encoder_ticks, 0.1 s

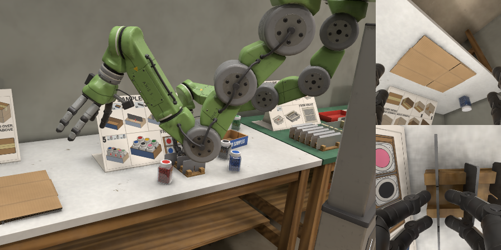R joints -18 16 34 43 143 113 0, 561 -37 65, 0 0 -100, -95 32 0, 16, tips 18 -16 147, 18 16 147, -18 16 146, -18 -16 146. L joints 37 38 -28 135 107 165 2, 477 486 302, 39 25 -89, -41 91 8, 126, tips 18 74 147, 18 -74 147, -18 -74 147, -18 74 147. Torso joints 848. Base. Camera -274 974 594, 60 -74 -30, -76 -64 7
1839,2230,2433,2532,3675,3332,2046,16,18,-16,147,18,16,147,-18,16,146,-18,-16,146,2470,2485,1733,3587,3260,3930,2070,126,18,74,147,18,-74,147,-18,-74,147,-18,74,147,848,0,0,2048

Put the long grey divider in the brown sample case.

1839,2230,2424,2534,3683,3318,2054,16,18,-16,147,18,16,147,-18,16,146,-18,-16,146,2470,2487,1731,3587,3259,3932,2069,126,18,74,147,18,-74,147,-18,-74,147,-18,74,147,848,0,0,2048
